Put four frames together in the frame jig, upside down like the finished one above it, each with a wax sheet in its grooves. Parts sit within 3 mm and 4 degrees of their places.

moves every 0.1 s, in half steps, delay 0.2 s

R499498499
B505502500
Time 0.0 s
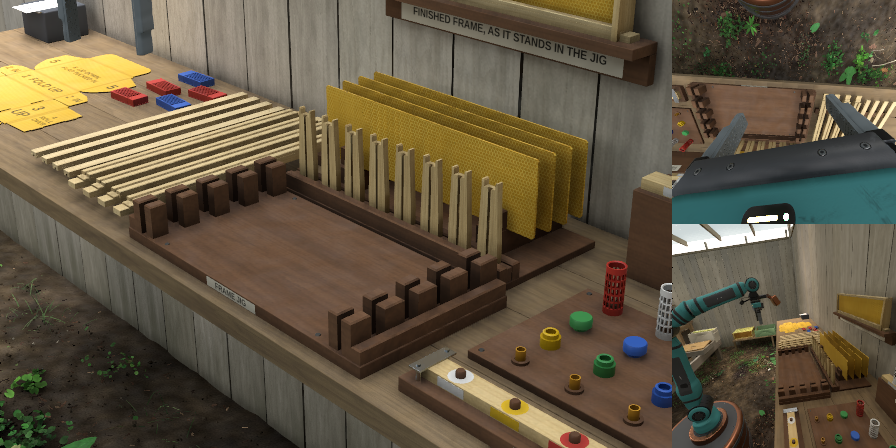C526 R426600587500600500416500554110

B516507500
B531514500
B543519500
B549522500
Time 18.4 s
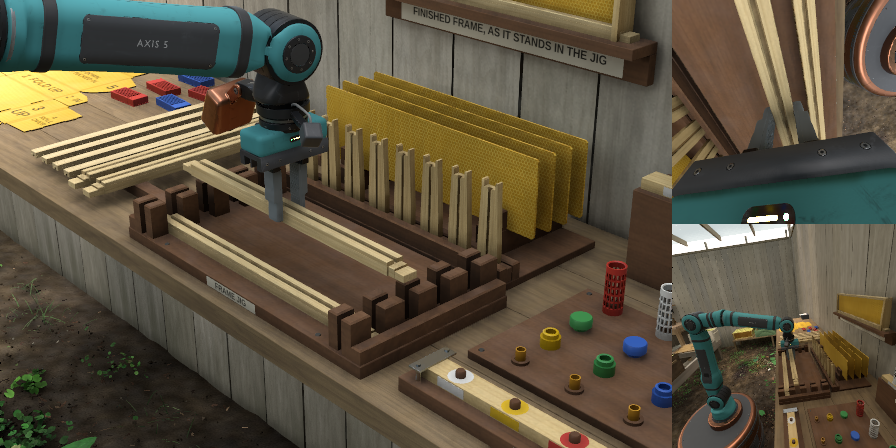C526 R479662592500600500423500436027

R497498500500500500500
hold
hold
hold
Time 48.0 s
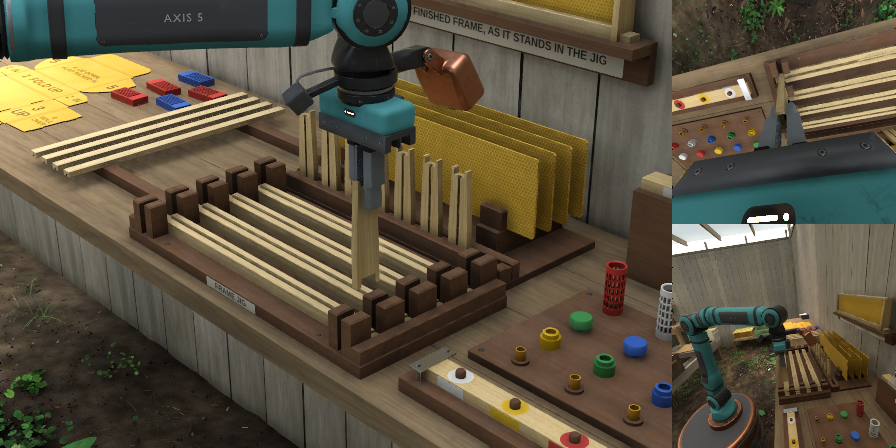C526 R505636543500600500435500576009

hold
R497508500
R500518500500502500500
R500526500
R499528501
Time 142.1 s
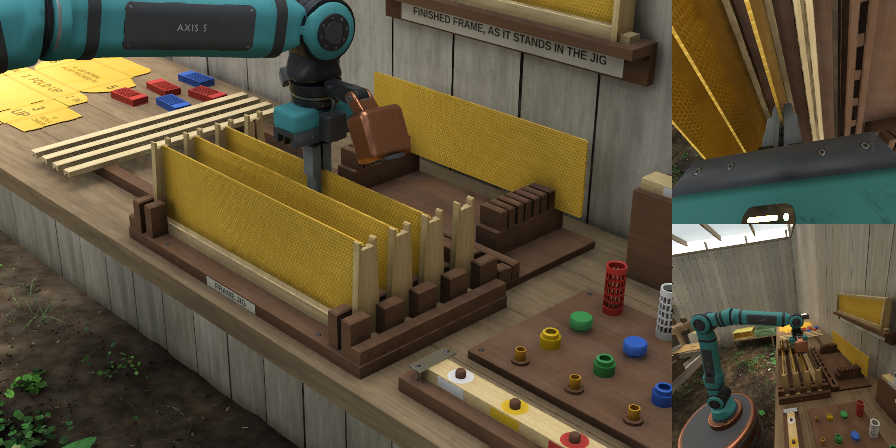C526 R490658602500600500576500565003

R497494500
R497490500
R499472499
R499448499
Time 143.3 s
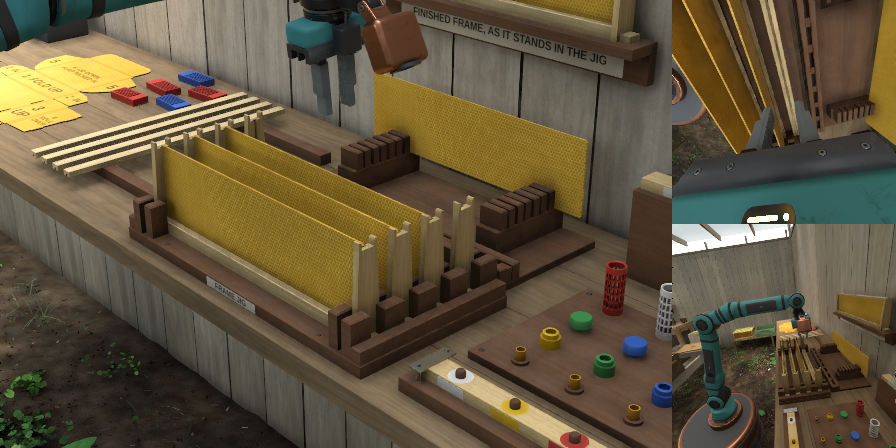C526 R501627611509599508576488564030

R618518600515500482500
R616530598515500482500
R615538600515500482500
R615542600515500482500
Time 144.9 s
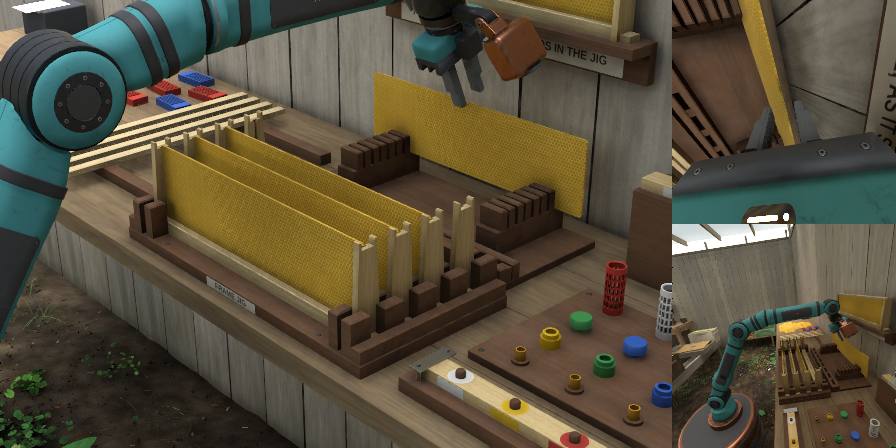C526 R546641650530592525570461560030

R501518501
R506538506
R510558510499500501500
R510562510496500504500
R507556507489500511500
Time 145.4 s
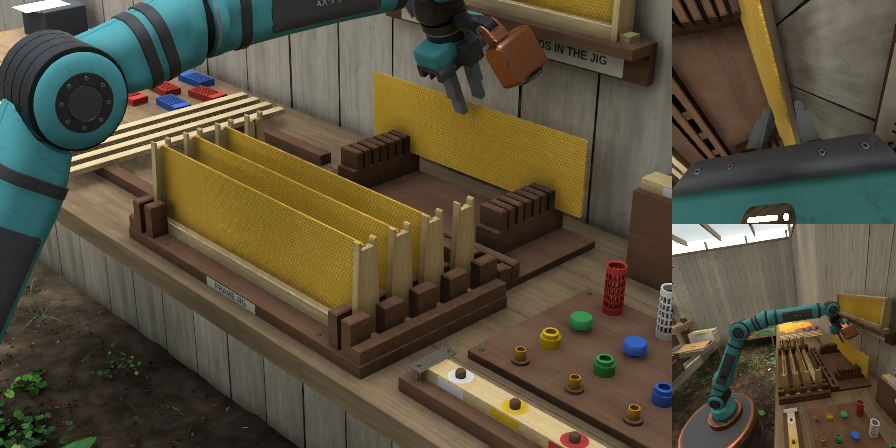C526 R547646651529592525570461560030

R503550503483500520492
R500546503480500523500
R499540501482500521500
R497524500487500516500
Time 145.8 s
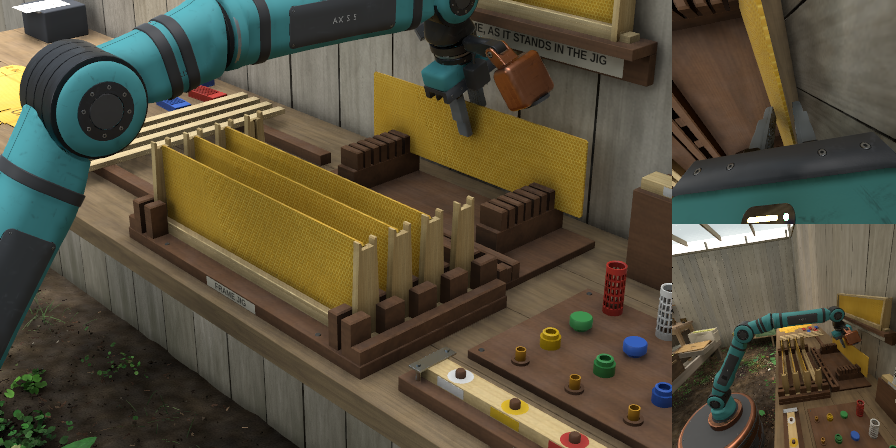C526 R548656652521596518573473563022

R497510500
hold
hold
hold
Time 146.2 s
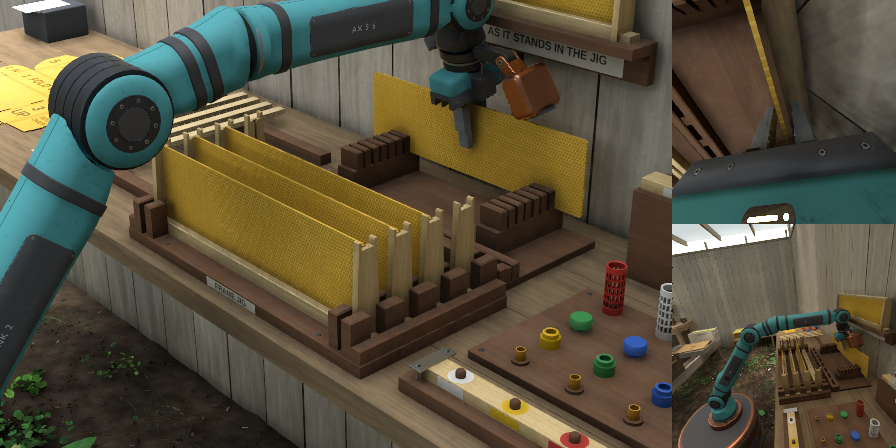C526 R548659652514598513575481564022

R499498499500500500478
hold
hold
hold
R506494506
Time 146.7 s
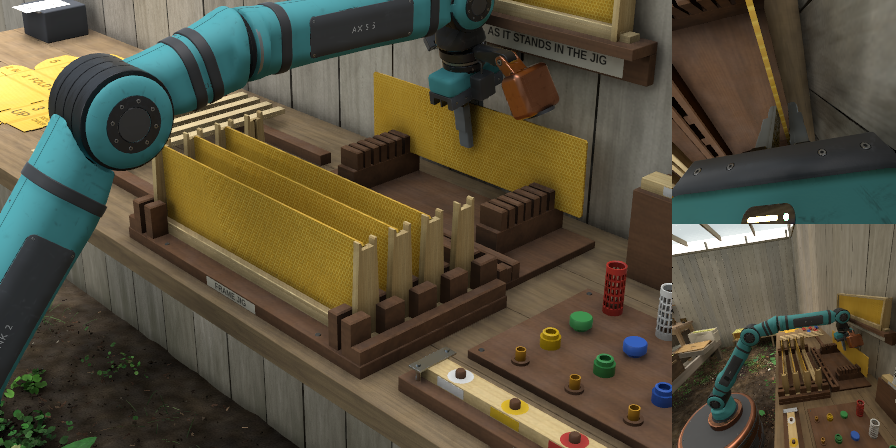C526 R547660651512599511575483564011

R506488506
R506480506506500491500
R506470506
R504460504
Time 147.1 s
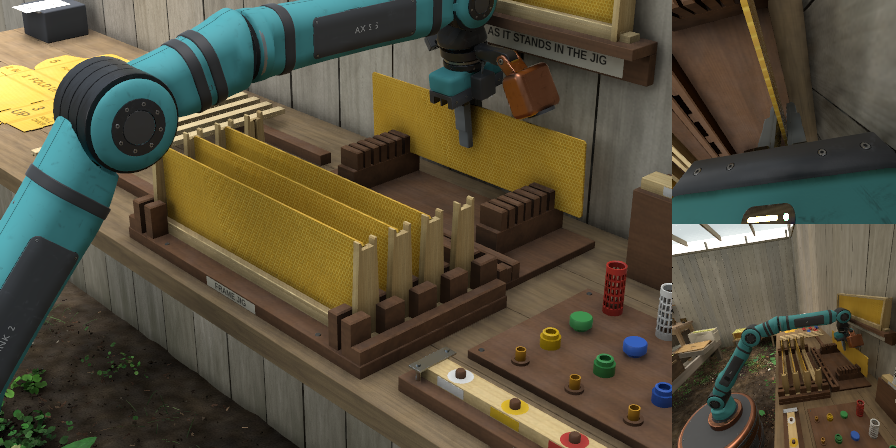C526 R547660651510599509575486564009

R503460503
R501464504
R500470503
R499474501
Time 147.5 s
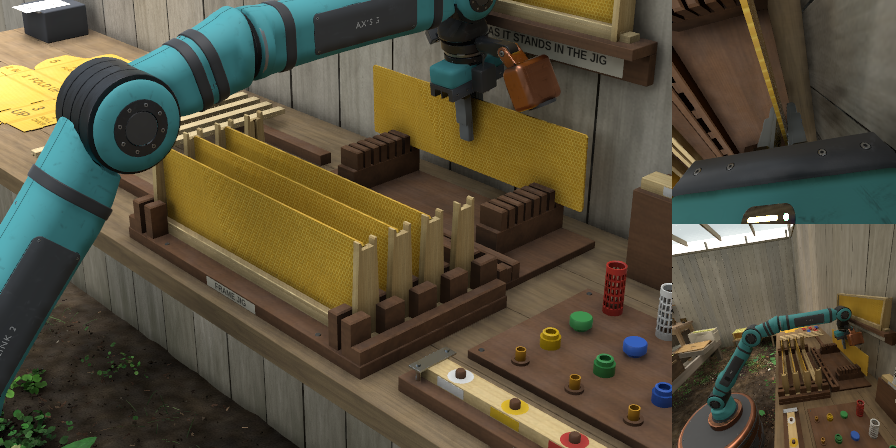C526 R547656651511599509575486564009

R496478499
R496482499
R494486497
R494488497
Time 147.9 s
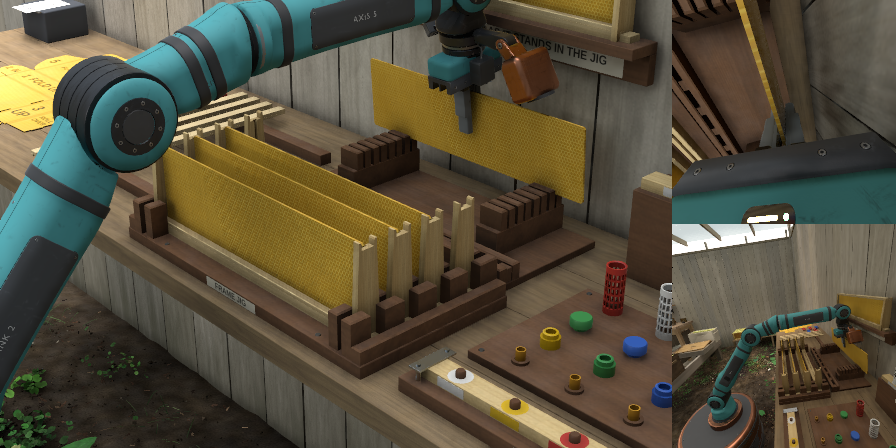C526 R546654650511599509575486564005

R493488496
R490490493
R490486493
R490482493
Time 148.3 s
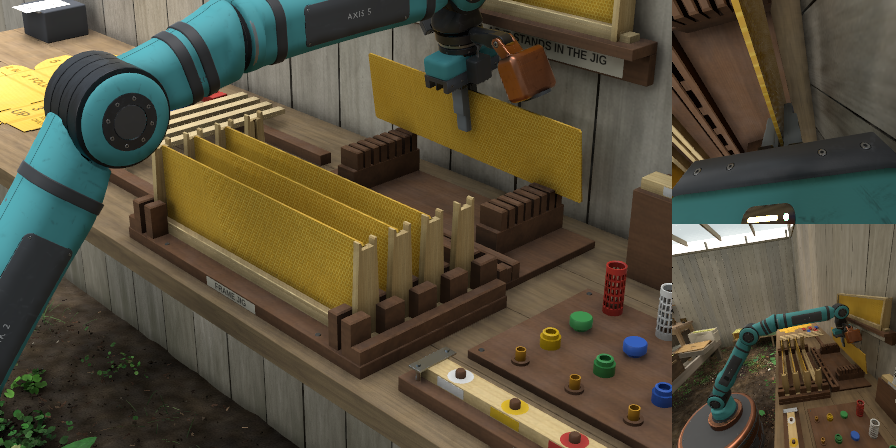C526 R546653649513598511575482564003

R491478494
R491474494
R491478494
R494486497
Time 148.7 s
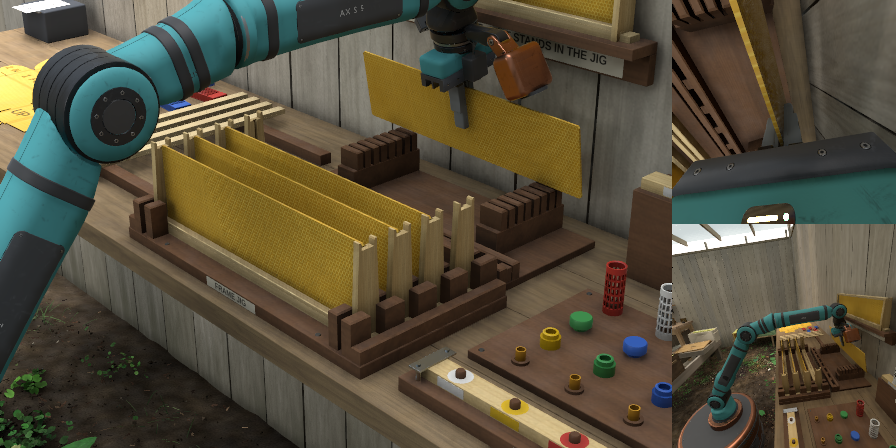C526 R544650648514598512574481564003

hold
hold
hold
R491472494
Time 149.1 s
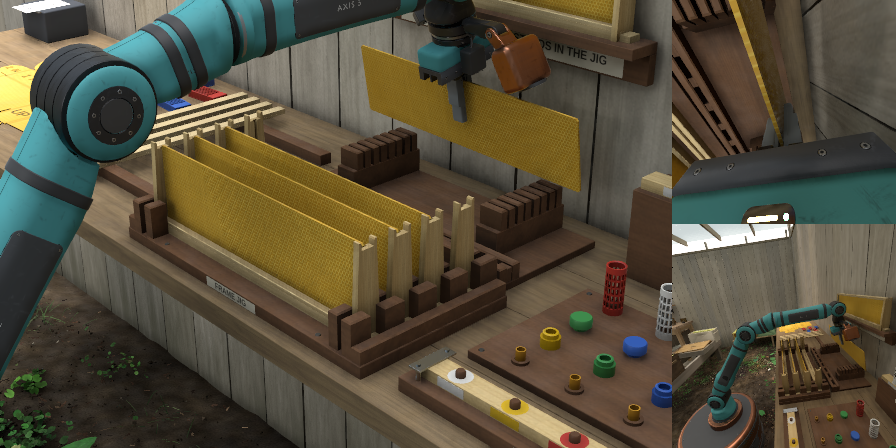C526 R544649648514598512575481564003

R482450485
R450432459
R419432434499500501500
R394436411494500506500
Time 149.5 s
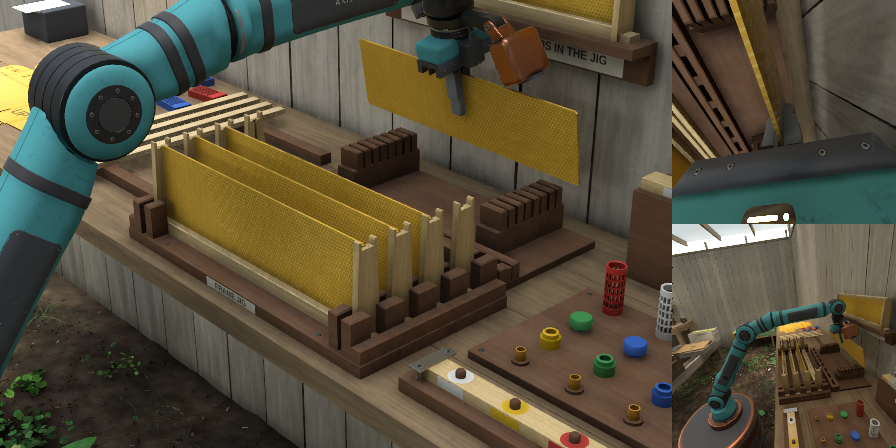C526 R541643646514598512575481564003

R382440400487500510500
R378446396485500513500
R375450396483500514500
R376456397483500514500
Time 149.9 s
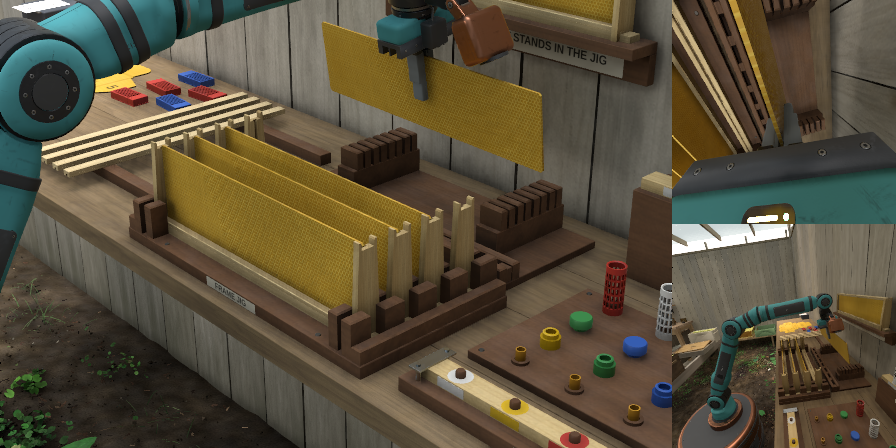C526 R523633630510599508575487565003

R384462404486500514500
R409480424489500511500
R436496448
R466506472
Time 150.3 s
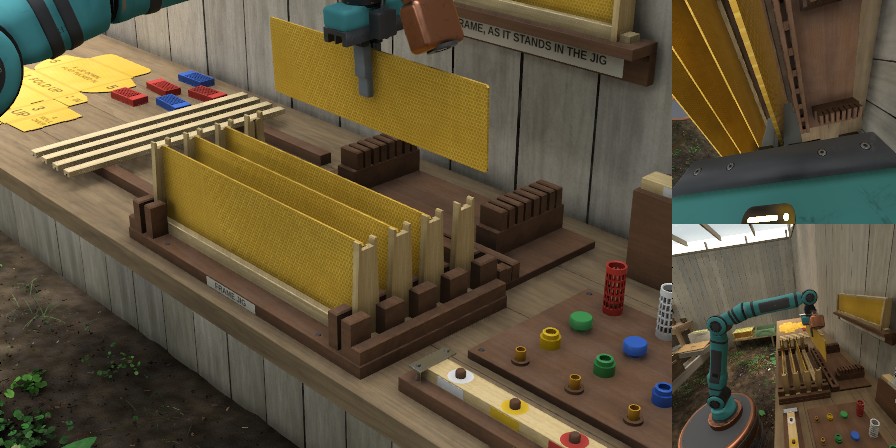C526 R504627614503600500576498565003

R483506489
R493500496
hold
hold
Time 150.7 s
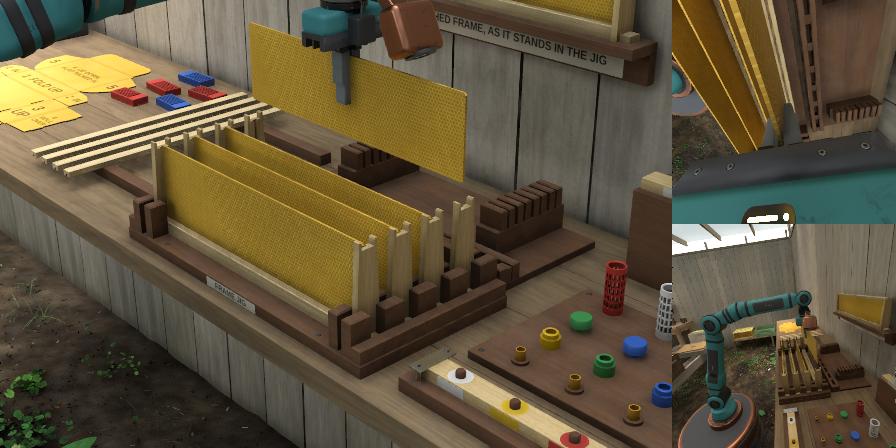C526 R500628611502600498576500565003

hold
R499506499499500499500
R497516497
R497524497
R496524499
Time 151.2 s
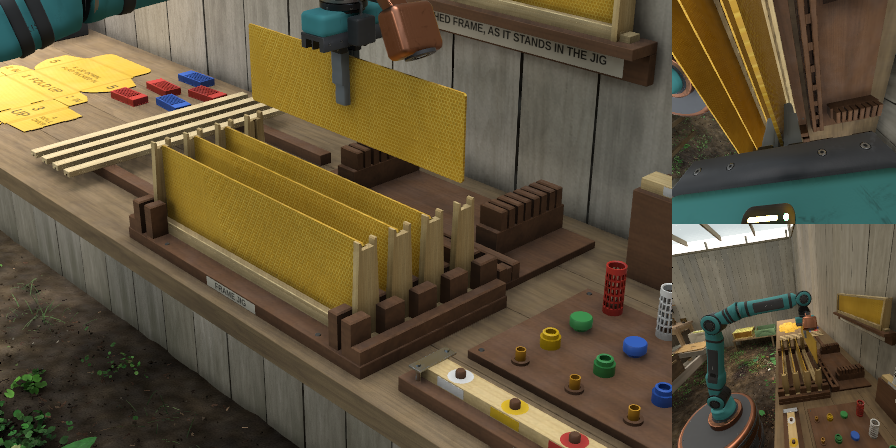C526 R500629610502600498576500565003

R497524500
R497524500
R497532500
R497546500
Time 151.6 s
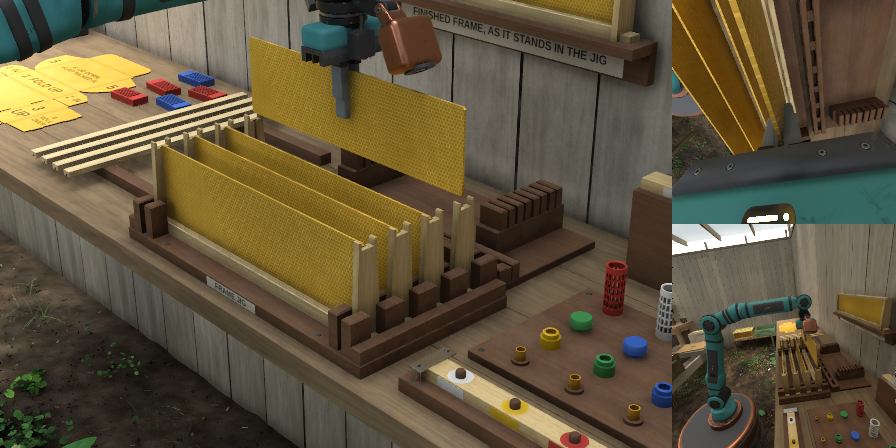C526 R500634610502600498576500565003

R497568500
R497586500
R499596499
R499596499
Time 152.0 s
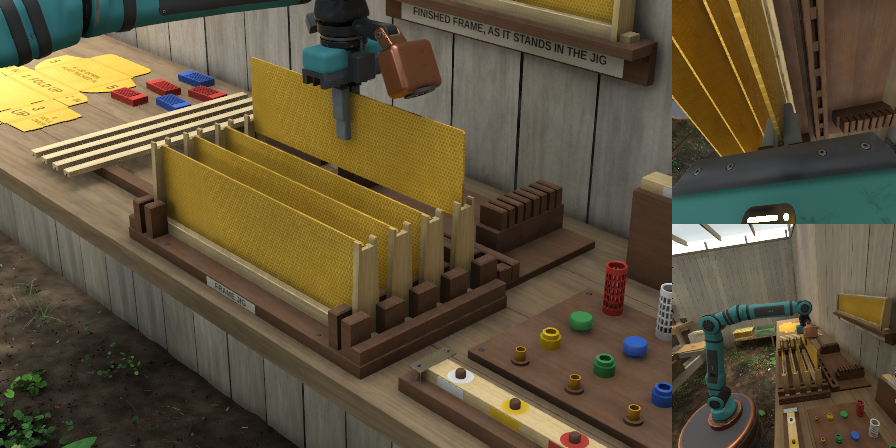C526 R500645610502600498576500565003

R499582499
R496564499
R496542499
R496526499
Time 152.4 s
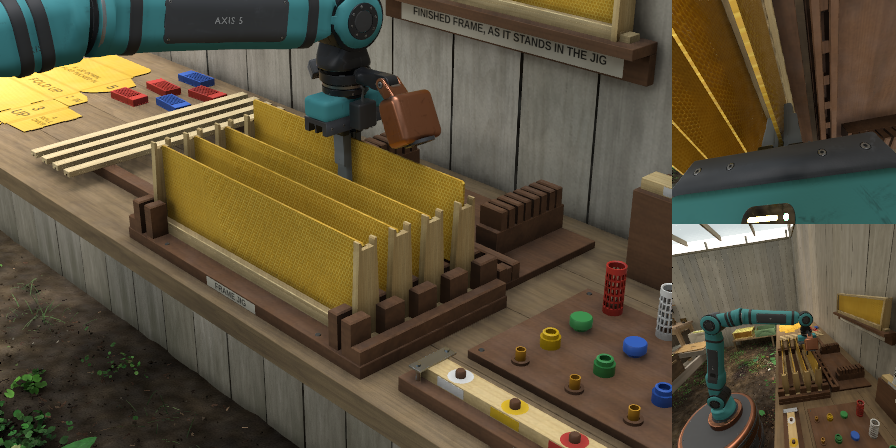C526 R500660610502600498576500565003

R497518500
R497512500
hold
hold
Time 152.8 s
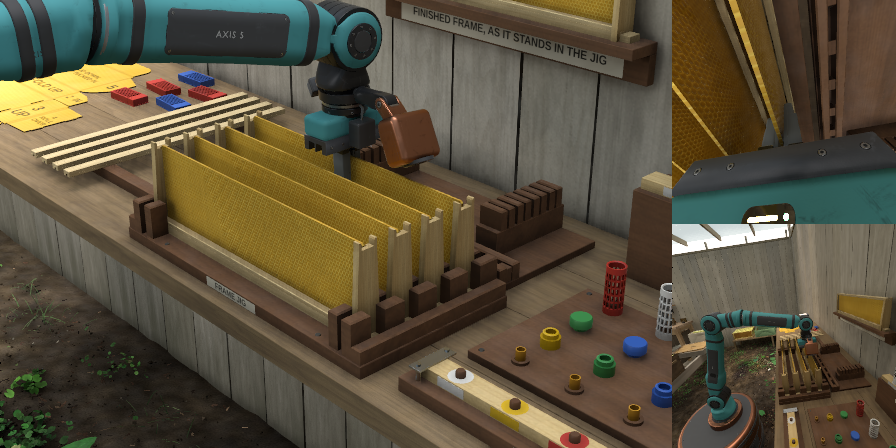C526 R500665610502600498576500565003

hold
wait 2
R499498499500500500517
hold
R499496499
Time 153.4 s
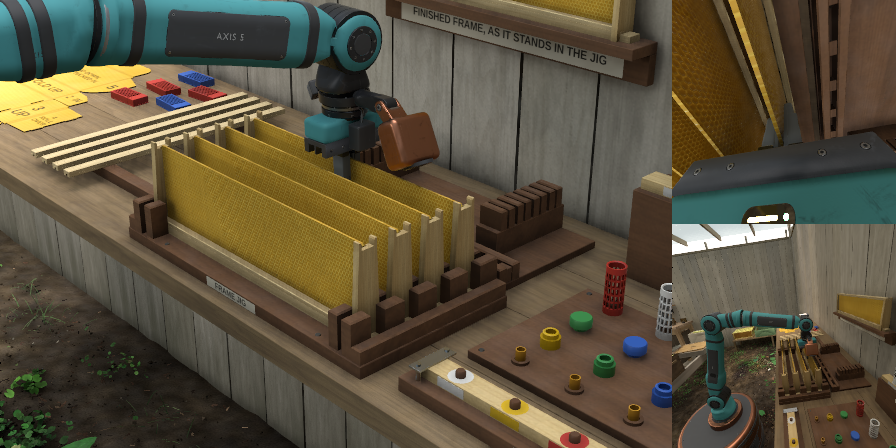C526 R500665610502600498576500565008

R497490500
R497470500
R496444501
R493410504
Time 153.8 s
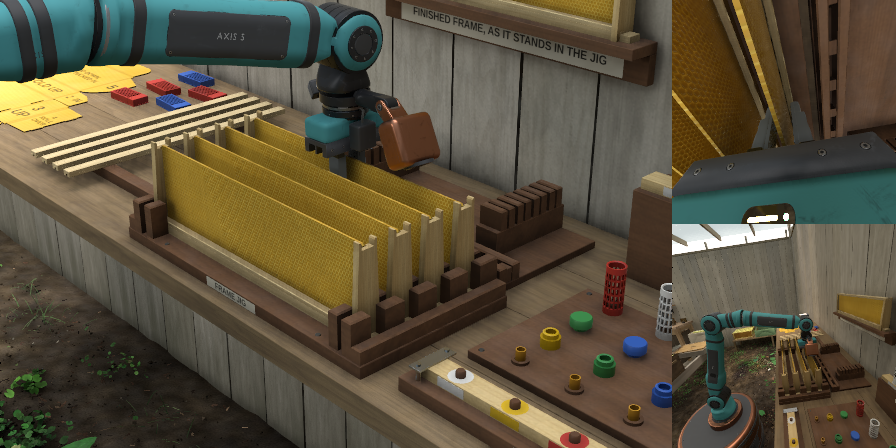C526 R500664610502600498576500565020

R486386514500498500508
R465390544500488500500
R442410578500476500500
R421442608500460500500
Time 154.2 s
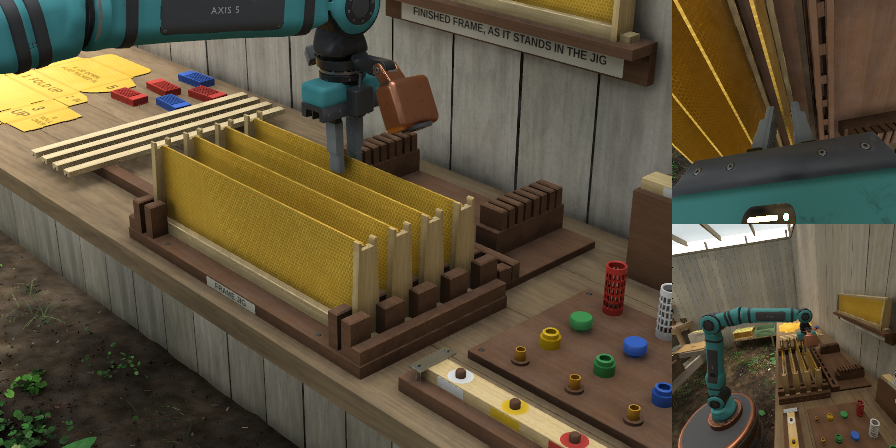C526 R498648613502600498575500566028

R411468621500450500500
R406488623500444503500
R404498625500442503500
R403508626501442501500
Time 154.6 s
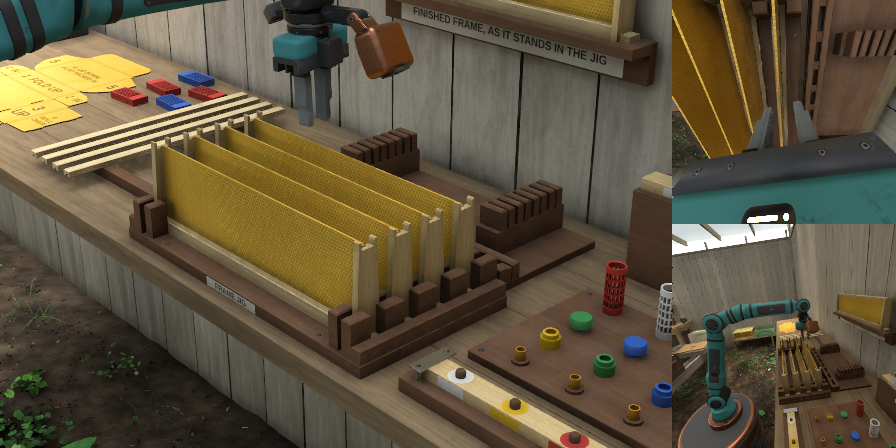C526 R485640632502600498555501583028

R404514628501442501500
R406518626501442501500
R406520626501442501500
R406524626503440503500
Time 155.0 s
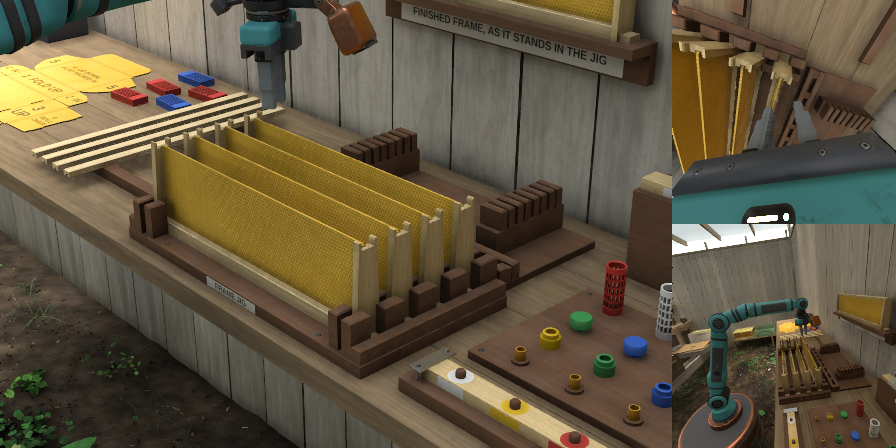C526 R469642653502600498524501597028

R406528623503440503500
R407532622501442504500
R409536623501442501500
R410540622501442501500
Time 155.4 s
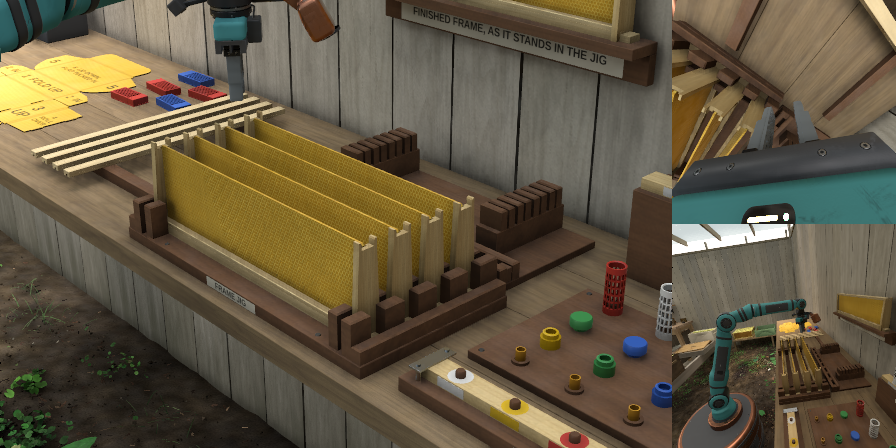C526 R453647674501600499489501599028

R411548621501442501500
R414558615500442503500
R418568611500444503500
R428584595501452501500
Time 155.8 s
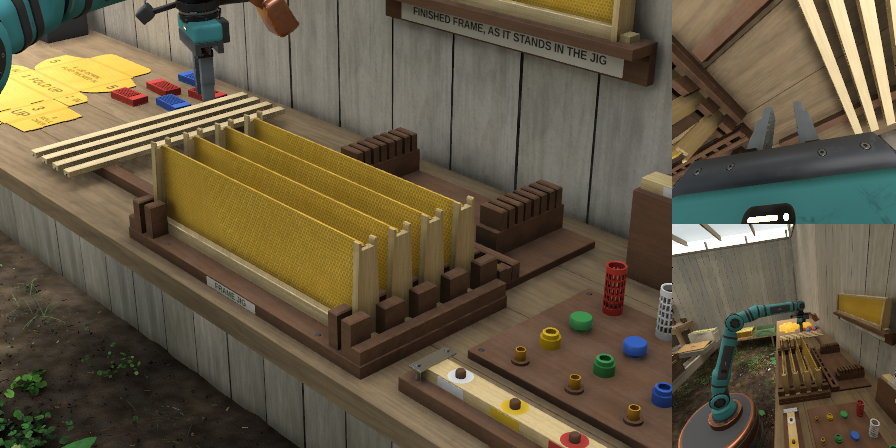C526 R438655695501600499457501590028

R442592578503464503500
R463586548501478501500
R480570526
R493542507501496501500
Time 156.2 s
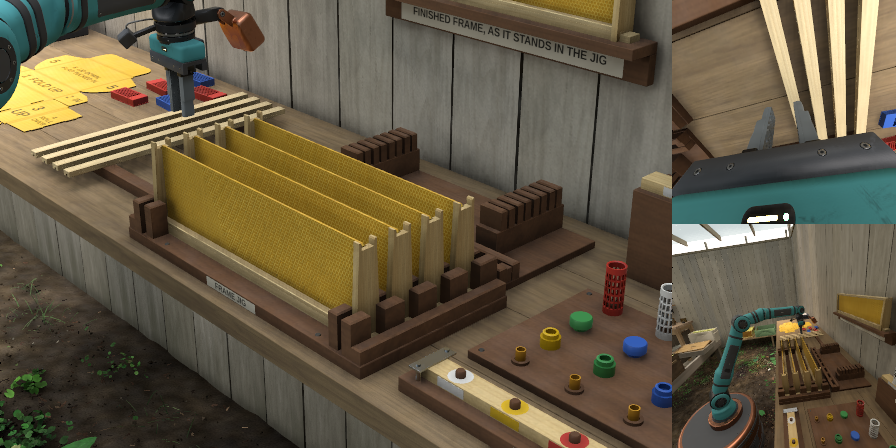C526 R428669709500600499436501577028

hold
hold
hold
R501498499
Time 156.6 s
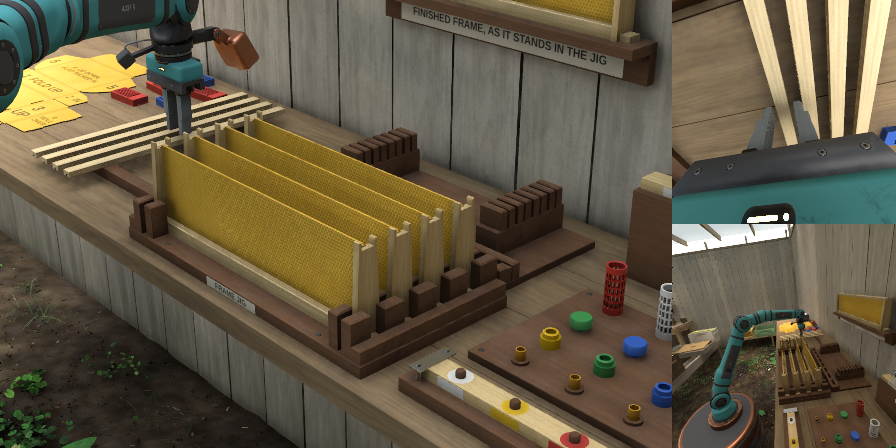C526 R426675710500600500435500576028

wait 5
R501496496
R504496496
hold
hold
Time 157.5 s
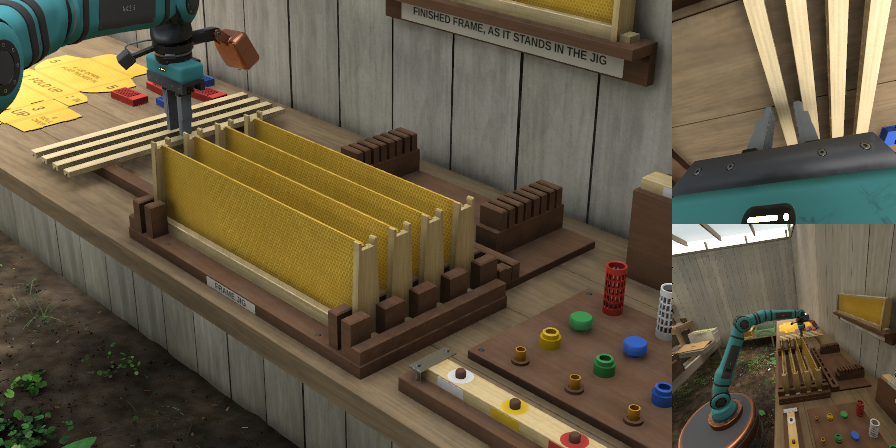C526 R427675710500600500435500576028

hold
R501514496
R501530496
R501538496
R500536497
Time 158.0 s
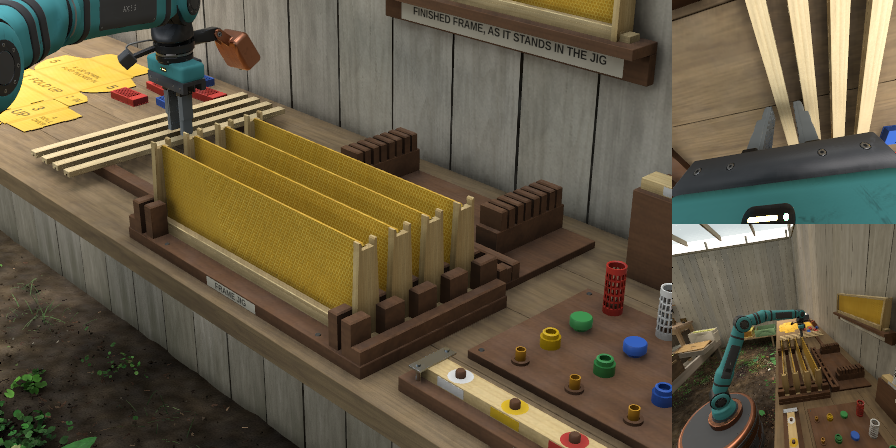C526 R427676710500600500435500576028

R500522497
R500508497501500499472
R500500497
hold
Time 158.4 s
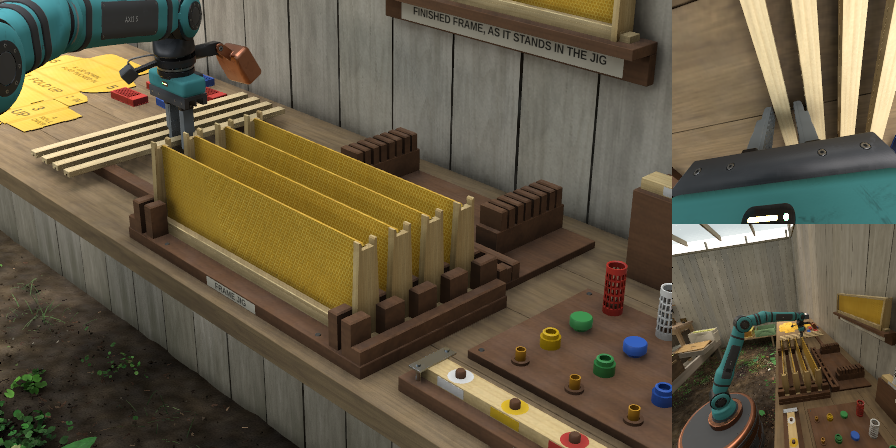C526 R427682710500600500435500576028

hold
R500494497
R500474497
R501446496500500500500
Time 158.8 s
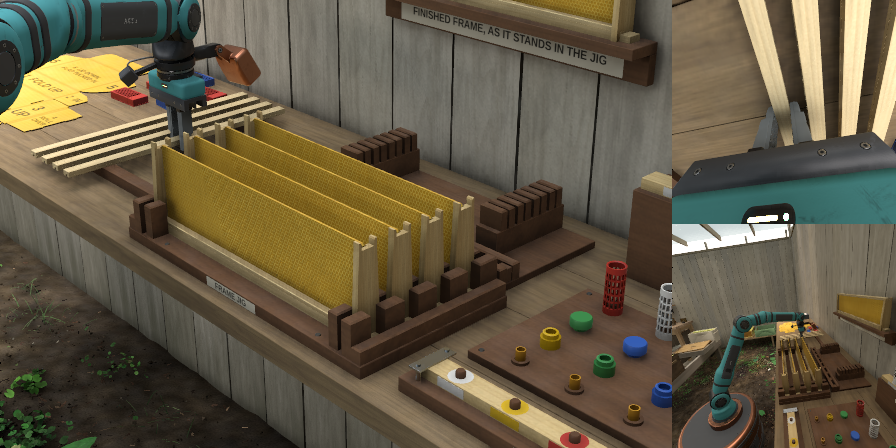C526 R427682710500600500435500576018

R504406487500496500500
R508380475500488500500
R517368446500476500500
R525372421500462500500
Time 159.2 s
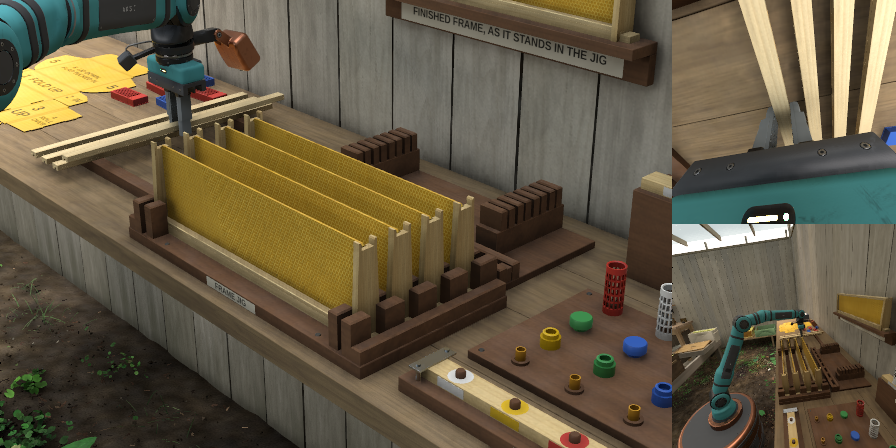C526 R428670709500600500433500574018

R535388394500452500500
R540406377500448500500
R545428364500446500500
R546444357499446501500
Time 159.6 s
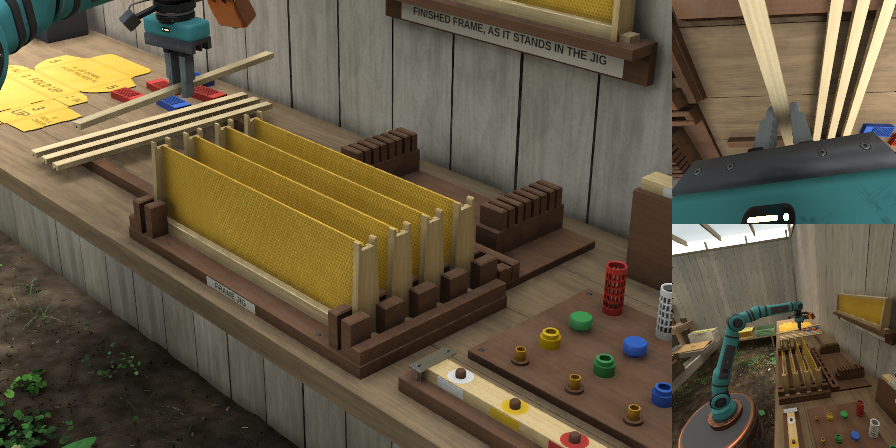C526 R433651693500600500417500556018

R546456351500446500500
R547466350500446500500
R547474347500444500500
R550482347499444499500
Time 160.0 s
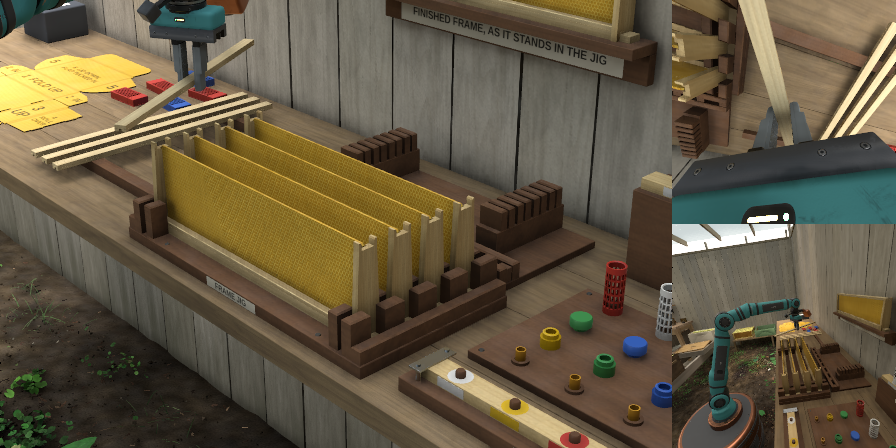C526 R441643669500600501404500526018

R550486347499444499500
R549490346499446499500
R549492346499446499500
R549494346497446500500
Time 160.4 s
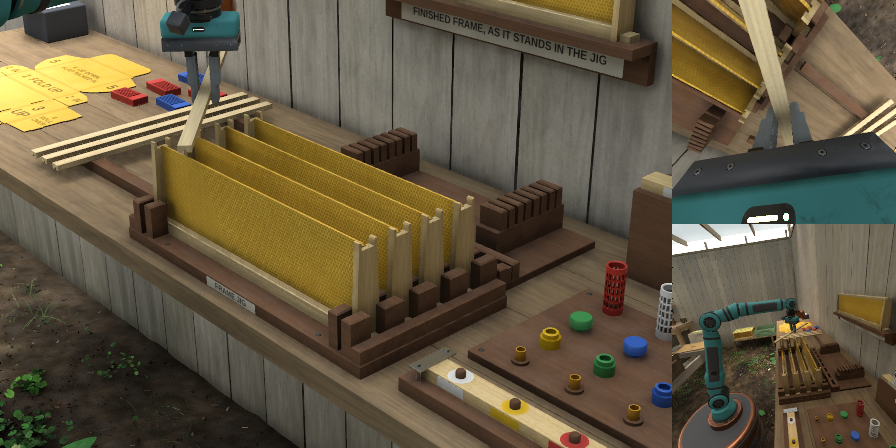C526 R449640644500600501400500494018

R547494347497446500500
R547494347499446501500
R547496347500446500500
R549498348500446500500
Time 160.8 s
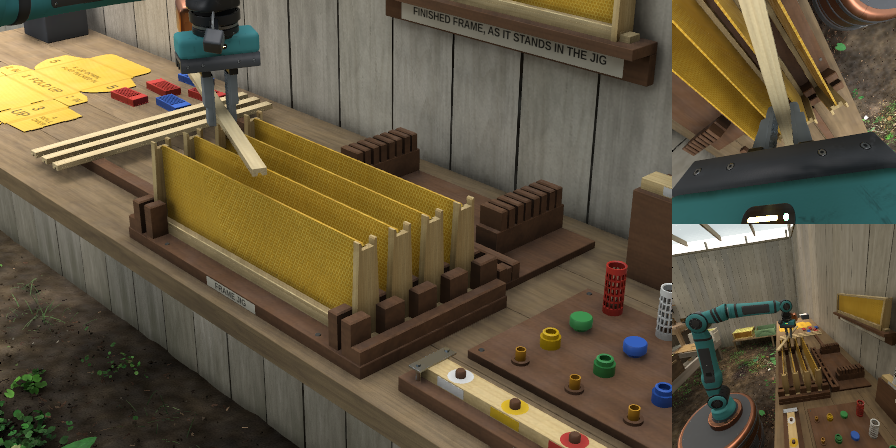C526 R458640618500600500407500462018

R547502353499456499500
R545504364499466499500
R533512392499480499500
R524514425
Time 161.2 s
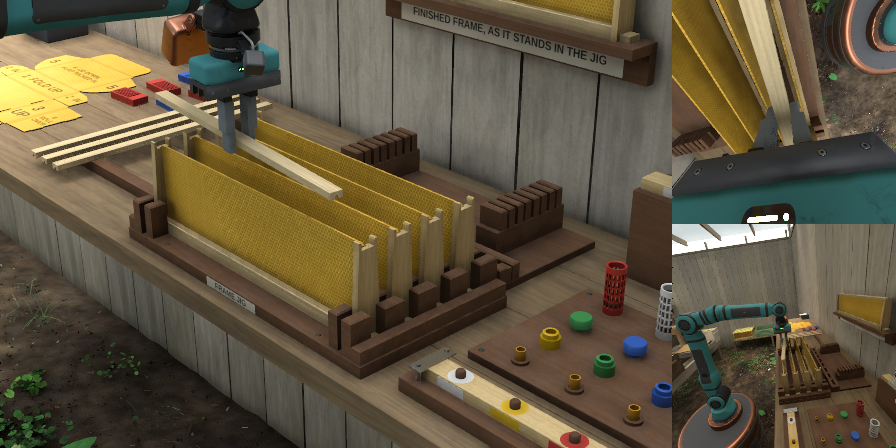C526 R466640593499600501421500438018

R511514460
R506506483
hold
hold
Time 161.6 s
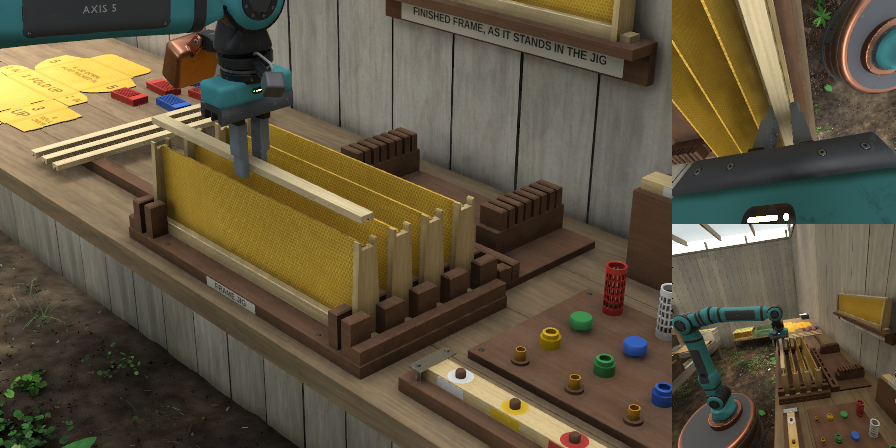C526 R469643583500600500424500435018

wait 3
R496498501
hold
R496498501
hold
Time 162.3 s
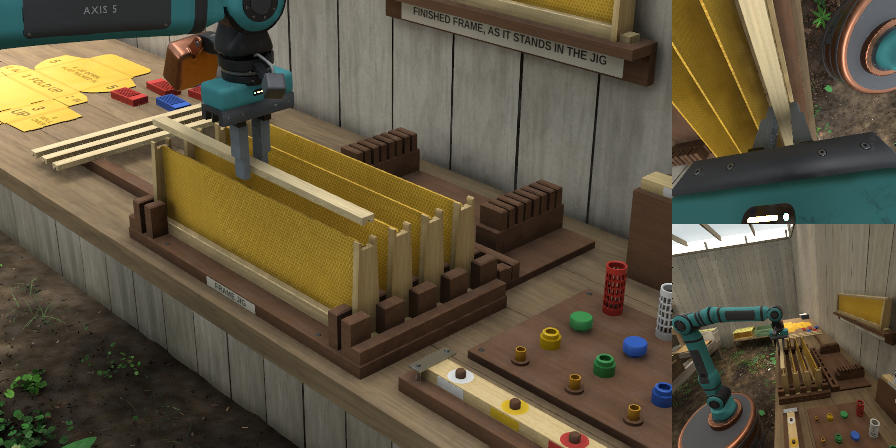C526 R469643584500600500424500435018

hold
R497508500
R497518500
R497526500
R499526499
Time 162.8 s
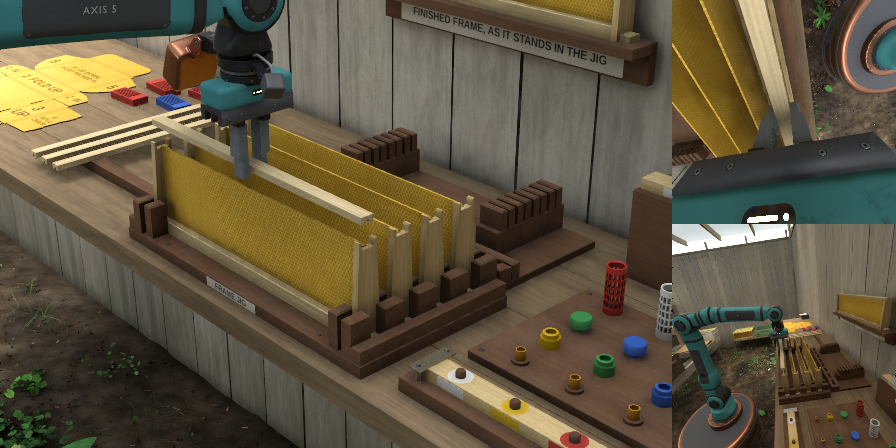C526 R469644584500600500424500435018

R499522499
R497522497
R499520499
R499516499
